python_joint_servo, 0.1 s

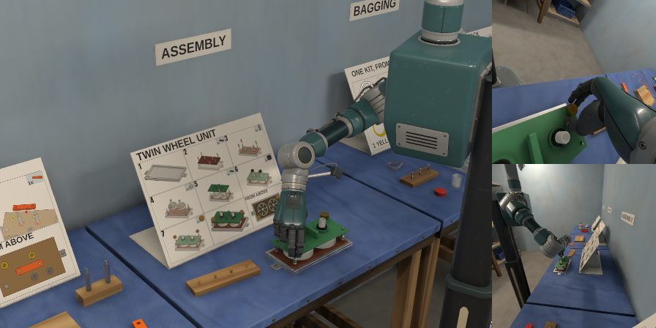R joints 42 35 -83 105 74 -55 -52, 318 38 64, 1 -1 -100, -38 92 -1, 28, tips 15 25 124, 24 69 125, 6 68 126, -9 40 60, -21 40 55. Torso joints 842. Base. Camera -258 1300 980, 44 -78 -45, -87 -50 1
arm.servo_j([0.734, 0.603, -1.451, 1.834, 1.300, -0.953, -0.907])
arm.gripper.move(0.028)
arm.move_thumb(0.015, 0.025, 0.124)
arm.move_index(0.024, 0.069, 0.125)
arm.move_middle(0.006, 0.068, 0.126)
arm.move_ring(-0.009, 0.040, 0.060)
arm.move_little(-0.021, 0.040, 0.055)
torso.move(0.842)
base.move(0.000, 0.000, 0.000)

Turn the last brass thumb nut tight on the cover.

arm.servo_j([0.847, 0.465, -1.516, 1.666, 1.543, -1.209, -1.419])
arm.gripper.move(0.020)
arm.move_thumb(0.015, 0.030, 0.124)
arm.move_index(0.024, 0.064, 0.125)
arm.move_middle(0.006, 0.063, 0.126)
arm.move_ring(-0.010, 0.040, 0.066)
arm.move_little(-0.022, 0.039, 0.059)
